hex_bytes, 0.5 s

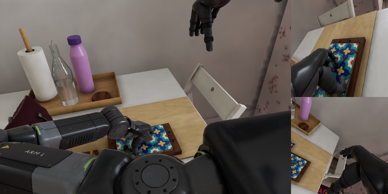R 139 212 570, 0 100 0, -15 0 99, 96, tips 15 -12 123, 21 106 124, 4 106 125, -13 107 122, -28 104 102. L -40 588 529, 2 100 -1, -55 0 -84, 22, tips 17 -21 107, 17 -72 108, 6 -44 68, -10 -42 60, -21 -40 55. Base. Camera 621, -3 57 82, 100 6 0

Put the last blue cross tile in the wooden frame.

8008008008008008000008008008008008008008008008008008008008008008007D87EF77A7FD805855C2E7F47FF8008008008008008008328018158257FB80181A800800800
